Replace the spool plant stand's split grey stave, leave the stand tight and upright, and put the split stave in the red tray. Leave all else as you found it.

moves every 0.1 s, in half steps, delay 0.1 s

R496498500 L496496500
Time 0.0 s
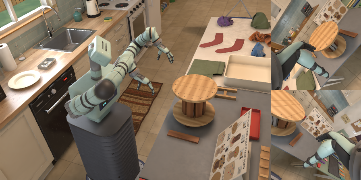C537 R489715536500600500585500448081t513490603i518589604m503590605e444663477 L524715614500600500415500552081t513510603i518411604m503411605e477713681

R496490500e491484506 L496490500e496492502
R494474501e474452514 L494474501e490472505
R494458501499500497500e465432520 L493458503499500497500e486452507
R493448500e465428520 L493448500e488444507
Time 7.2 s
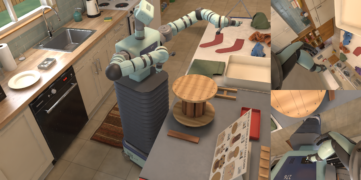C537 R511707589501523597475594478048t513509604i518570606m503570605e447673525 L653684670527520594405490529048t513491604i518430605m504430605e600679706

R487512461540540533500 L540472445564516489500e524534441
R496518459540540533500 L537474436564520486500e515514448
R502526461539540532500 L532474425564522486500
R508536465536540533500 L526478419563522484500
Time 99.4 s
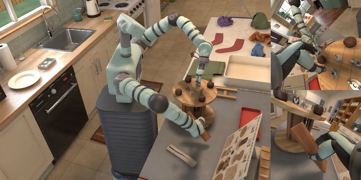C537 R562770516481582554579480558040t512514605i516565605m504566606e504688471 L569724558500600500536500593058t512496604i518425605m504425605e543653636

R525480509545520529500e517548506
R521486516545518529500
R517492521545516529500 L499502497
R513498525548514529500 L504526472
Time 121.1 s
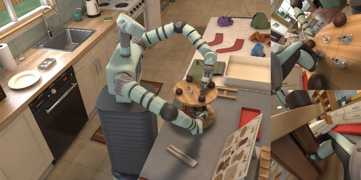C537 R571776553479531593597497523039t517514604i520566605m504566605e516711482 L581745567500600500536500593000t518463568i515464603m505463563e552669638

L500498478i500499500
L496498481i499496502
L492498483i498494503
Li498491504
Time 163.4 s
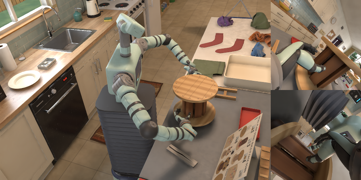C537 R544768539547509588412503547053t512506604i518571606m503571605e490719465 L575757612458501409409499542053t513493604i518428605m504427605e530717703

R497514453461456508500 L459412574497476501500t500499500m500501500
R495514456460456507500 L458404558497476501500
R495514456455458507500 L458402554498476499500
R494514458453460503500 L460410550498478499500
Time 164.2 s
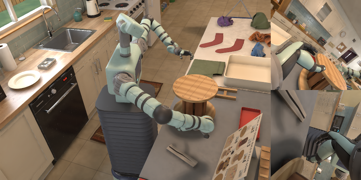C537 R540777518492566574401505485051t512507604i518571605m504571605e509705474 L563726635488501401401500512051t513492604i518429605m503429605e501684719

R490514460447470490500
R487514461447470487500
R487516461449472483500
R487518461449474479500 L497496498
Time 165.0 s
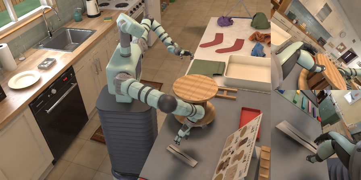C537 R536788497501600498417500444051t512507604i518571605m504571605e515693480 L563726635488500401401500512051t513492604i518429605m503429605e501684719

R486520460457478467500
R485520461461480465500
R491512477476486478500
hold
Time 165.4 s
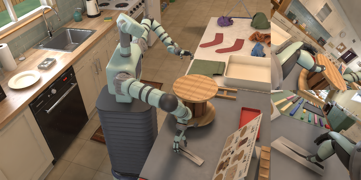C537 R534792488527592472427500431051t512507604i518571605m504571605e517695482 L563726635488500401401500512051t513492604i518429605m503429605e501684719

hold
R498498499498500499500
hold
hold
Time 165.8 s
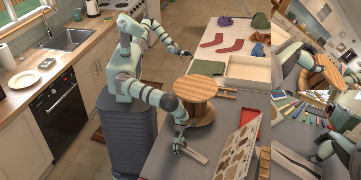C537 R534792488528591471428500431051t512507604i518571605m504571605e517695482 L563726635488500401401500512051t513492604i518429605m503429605e501684719

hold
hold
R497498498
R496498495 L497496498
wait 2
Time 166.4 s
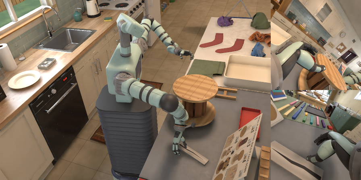C537 R534792488528591471428500431051t512507604i518571605m504571605e517695482 L563726635488500401401500512051t513492604i518429605m503429605e501684719

L496496500
hold
R503498499t500498500i500503500m500503500
R524502499500502500500t500495500i500505500m500505500
R547504502
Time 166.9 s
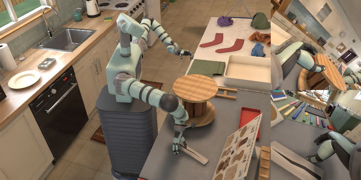C537 R535792488528591471428500431053t512507604i518572606m504572605e517696483 L563726635488500401401500512051t513492604i518429605m503429605e501684719

R558504502500502500500
R558504502 L498498499
R544510502
R525516502501500498500
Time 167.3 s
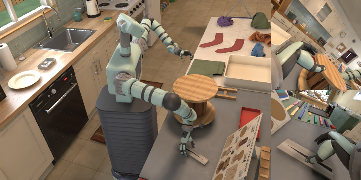C537 R546794488527591470427499432060t512503604i518576606m504576605e521698487 L563726635488500401401500512051t513492604i518429605m503429605e501684719

R510520499
R501520498
R498520499
R498520499
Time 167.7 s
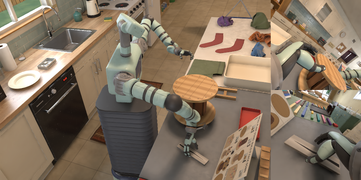C537 R550799488527591470427500432060t512503604i518576606m504576605e522703489 L563726635488500401401500512051t513492604i518429605m503429605e501684719

R498512499
hold
hold
Rt500507501i500496500m500495501
R498500499
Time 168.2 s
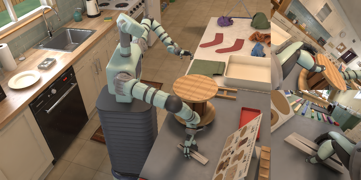C537 R550802488528591470427500432060t512503604i518576606m504576605e523705490 L563726635488500401401500512051t513492604i518429605m503429605e501684719

Rt500506500i500496500m500495500
Ri500496500m499495500
Rt500502500i500496500m499495500
R498500499t500504500i500496500m499495500
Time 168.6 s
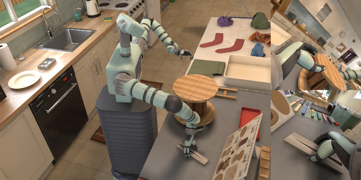C537 R550802488527591470427500432050t512509605i518571606m504573605e523705490 L563726635488500401401500512051t513492604i518429605m503429605e501684719

Ri500495500
Rt500504500i500495500m500495500
Rt500498500i500500499m500495500
Ri500501500
Rm499495500
Rm499495500
hold
Rm500495500
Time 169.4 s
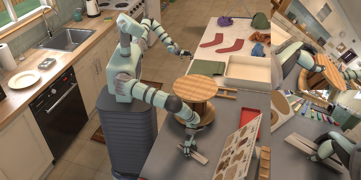C537 R550802488527591470427500432045t512509605i518568606m504566605e523705490 L563726635488500401401500512051t513492604i518429605m503429605e501684719

Rt501508499i500495499m500498499
Rt502524496i500485498m500493499
Rt503536489i499477494m500489497
Rt503537488i499476494m500486497
Rt504538487i499474493m500484496
hold
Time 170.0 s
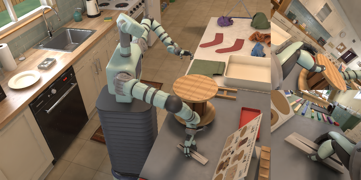C537 R550802488527591470427500432040t512513605i517565605m504566605e523705490 L563726635488500401401500512051t513492604i518429605m503429605e501684719

Rt504537486
Rt504538486
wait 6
R498486496
R497470493
R495458482500498500500t503531490i500479495m500487497
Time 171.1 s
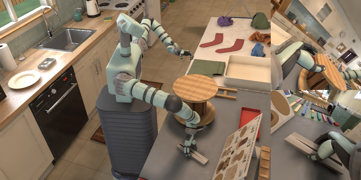C537 R550799488528591470427500432040t512513605i517565605m503566605e522702489 L563726635488500401401500512051t513492604i518429605m503429605e501684719

R490452467500496500500t502527493i500482496m500488498
R487446454500492500500
R485440445500490500500t503531491i499479495m500487497
R481436440500488500500t503535489i499477494m500486496
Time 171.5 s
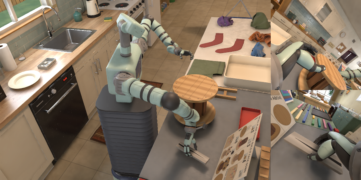C537 R548787478530591472431500428040t512513605i518565605m503566606e516691481 L563726635488500401401500512051t513492604i518429605m503429605e501684719

R477432440500484500500t504538486i500475493m501485495
R475426443499480502500
R470422447499478502500e420444455
R467420448500476500500e399460449
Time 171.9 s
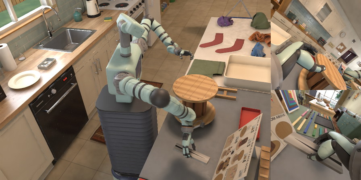C537 R543771466533592477443500418040t512513605i519565605m504565605e500677471 L563726635488500401401500512051t513492604i518429605m503429605e501684719

R465422447500476500500e385474449
R467422448500476500500e376490456
R468420446500476500500e372504465
R468420446497476501500e370510476
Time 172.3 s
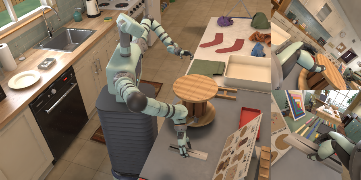C537 R536754455537592485460501409040t512513605i519565605m504565605e472674461 L563726635488500401401500512051t513492604i518429605m503429605e501684719

R468418446497476501500e377516487
R468420446500476500500e387520498
R468418446498476499500e396522506
R467420448498476499500
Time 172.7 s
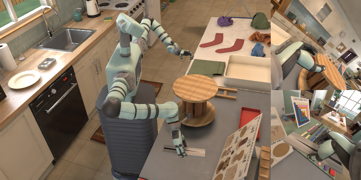C537 R529736443539592492478500403040t512513605i519565605m504565605e446678460 L563726635488500401401500512051t513492604i518429605m503429605e501684719

R469426452500478500500
R482452469500488500500
hold
R500496500
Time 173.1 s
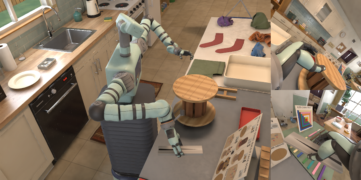C537 R525727436539592496488501401040t512513605i519565605m504565605e436681462 L563726635488500401401500512051t513492604i518429605m503429605e501684719

hold
hold
hold
hold
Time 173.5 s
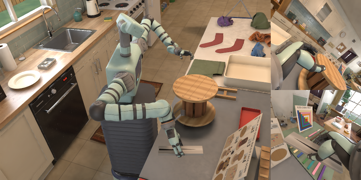C537 R525727436539592496488501401040t512513605i519565605m504565605e436681462 L563726635488500401401500512051t513492604i518429605m503429605e501684719

hold
Rt505538486
R500496504
hold
hold
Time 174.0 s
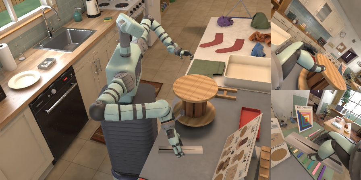C537 R525727436539592496488501401040t513513605i519565605m504565605e436681462 L563726635488500401401500512051t513492604i518429605m503429605e502684719

hold
B499499503
B497498512
B493496524
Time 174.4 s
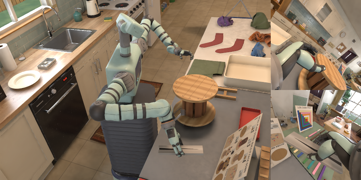C537 R527727437539592496488501401040t513513605i519565605m504565605e438681461 L562726636489500401401500511051t513492604i518429605m503429605e499684719

B490494537
B487493548
B485491557
B483489565
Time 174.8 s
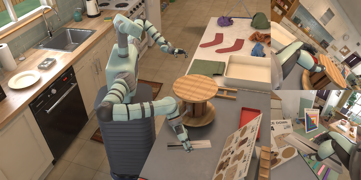C537 R540726445540592501501501400040t513513605i519565605m504565605e450681457 L550726646501500400400500499051t513492604i518429605m503429605e474684721

B481488571
R499498497500498500500 B480488573
B481488573
B481488572
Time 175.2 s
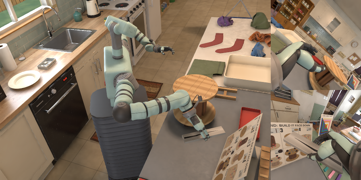C537 R561726462538592510523501403040t513513605i519565605m504565605e471681455 L527726661523500403403500477051t513492604i518429605m503429605e436684718

B482489568
B484490561
B486491552
B489493542
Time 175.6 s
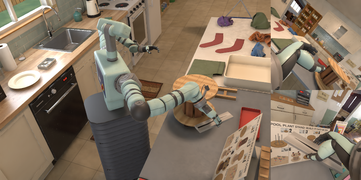C537 R576726482536592517542500409040t513513605i519565605m504565605e489681457 L503726670542500409409500458051t513492604i518429605m503429605e405684708

B492496530
B495498517
B498498507
B499497510
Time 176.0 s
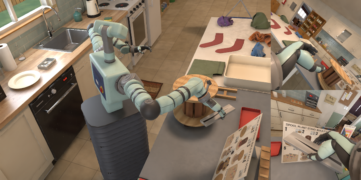C537 R581726490534592520550501413040t513513605i519565605m504565605e495681458 L494726672549500413413500451051t513492604i518429605m503429605e395684703

R500498500 B497494521
B494491534
B492488546
B491485555
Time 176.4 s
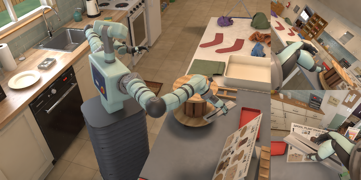C537 R588727500532592523557500418040t513513605i519565605m504565605e506681460 L486726674556500417417500444051t513492604i518429605m503429605e381684694

B490482563
B489481569
B488480573
B488479573
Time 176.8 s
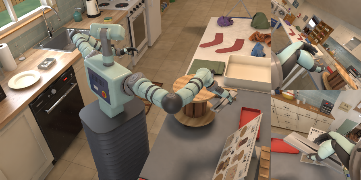C537 R599727522527592529572501430040t513513605i519565605m504565605e528681468 L464726672571500430430500429051t513492604i518429605m503429605e358684671

B488480572
B489481568
B490483561
B492486553
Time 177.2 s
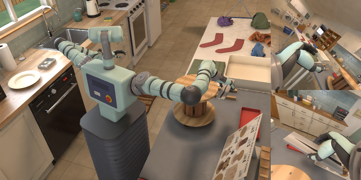C537 R607726548520592534585501448040t513513605i519565605m504565605e548681480 L443726666585500447447500415051t513492604i518429605m503429605e339684643

Rt505538486m499484495 B493488543
B494491531
B497495519
hold
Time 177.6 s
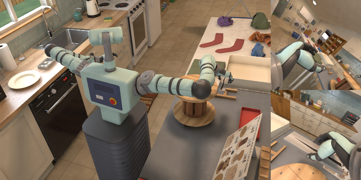C537 R608727562516592536591501458040t514513605i519565605m504565605e556681486 L432726661590500457457500410051t513492604i518429605m503429605e333684629

hold
R535510482 B500500500
R575524461500498500500
R591530452
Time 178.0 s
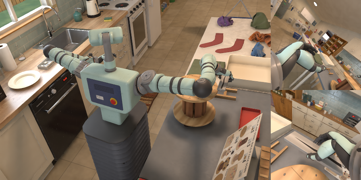C537 R614729562516592536591501459040t515513605i519565605m503565605e557681487 L430726661591500458458500409051t513492604i518429605m503429605e332684627

R590532449500498500500
R586536451
R582544455500498500500
R568554461
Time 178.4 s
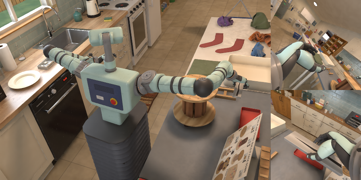C537 R632736553514592536592502461039t515513605i519565605m503565605e558681489 L431726660591500458458500409051t513492604i518429605m503429605e332684628

R557564463t502539486i498475492m501485495
R545572467498500499500
R532576473
R519580479e527518543
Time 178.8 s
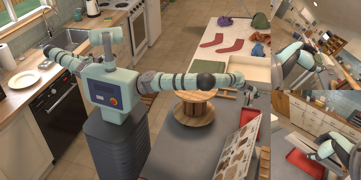C537 R646753545513593536592502462039t515513605i518565605m504564605e565679501 L431726660591500458458500409051t513492604i518429605m503429605e332684628

R509584482t501539486i499475493
R504586483
R503584485
R503584485
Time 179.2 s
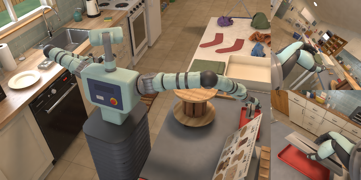C537 R648772542513592536592502462039t514513605i517565605m504565605e570687510 L431726660591500458458500409051t513492604i518429605m503429605e332684627

R503584488
R502576489
R501562491
R499546494
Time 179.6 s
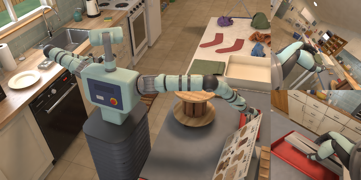C537 R649791540513592536592502462039t514513605i516565605m504565605e573700516 L431726660591500458458500409051t513492604i518429605m503429605e332684627

R498534496t501539486
R497528498t500536488i500477494m500486496
R498524499t499528492i501482496m500489497
R498514499
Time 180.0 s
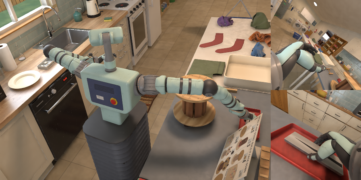C537 R649799539513592536592502462040t512513605i517565605m504565605e573707517 L431726660591500458458500409051t513492604i518429605m503429605e332684627

hold
hold
Rt503528493i499483496
hold
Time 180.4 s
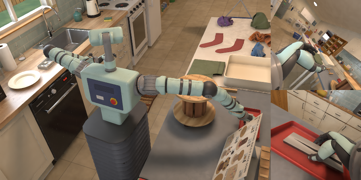C537 R649800539513592536592501462040t510512604i518565605m504565605e572707517 L431726660591500458458500409051t513492604i518429605m503429605e332684627

hold
hold
Rt501515498i500491499m500494499
R498496499t499500500i501500500m500499500
Rt500499500i500501500m500501500
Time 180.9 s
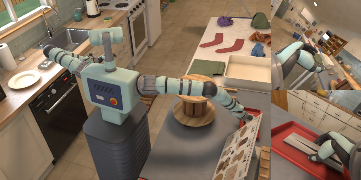C537 R649800539513592536592501462041t510511604i518565605m504565605e572707517 L431726660591500458458500409051t513492604i518429605m503429605e332684627

Rt500499500i500502500m500502500
R498496499t500499500i500502500m500503500
Rt500498500i500503500m500503500
Rt501493499i500508500m500508500
R498496499t502494500
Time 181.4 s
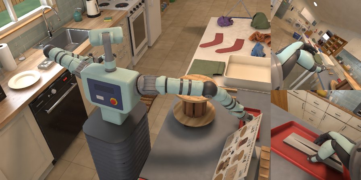C537 R649800539513592536592501462050t510507604i518570605m504570605e572707517 L431726660591500458458500409051t513492604i518429605m503429605e332684627

Rt502496500m500504500
Rt502499500
R498496499t501501500
R498494499
R498482499
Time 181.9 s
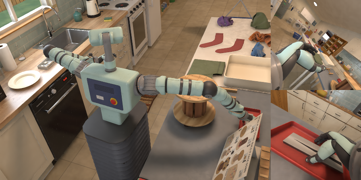C537 R649800539513592536592501462058t512504604i518574605m504574605e573707517 L431726660591500458458500409051t513492604i518429605m503429605e332684627

R498460499
R497442501
R496430502
R497420505
